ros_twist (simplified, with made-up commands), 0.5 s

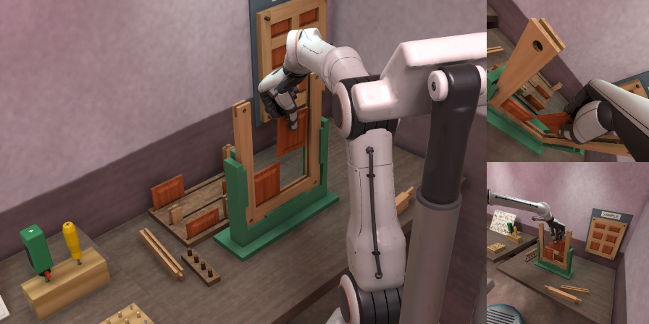R 523 -458 332, -13 -25 -96, 96 -26 -7, 11, tips 20 46 178, 30 79 179, 6 78 178, -15 60 82, -31 59 74. Base. Camera -205 745 1133, 49 -67 -55, -83 -56 -5

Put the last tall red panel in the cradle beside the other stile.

twist: {linear: {x: -0.006, y: -0.021, z: -0.096}, angular: {x: -0.13, y: 0.03, z: -0.01}}
gripper: {position: 0.000}
thumb: {thumb_x: 0.000, thumb_y: 0.000, thumb_z: 0.000}
index: {index_x: 0.000, index_y: 0.000, index_z: 0.000}
middle: {middle_x: 0.000, middle_y: 0.000, middle_z: 0.000}
ring: {ring_x: 0.000, ring_y: 0.000, ring_z: 0.000}
little: {little_x: 0.000, little_y: 0.000, little_z: 0.000}
cmd_vel: {linear: {x: 0.000, y: 0.000}, angular: {z: 0.000}}
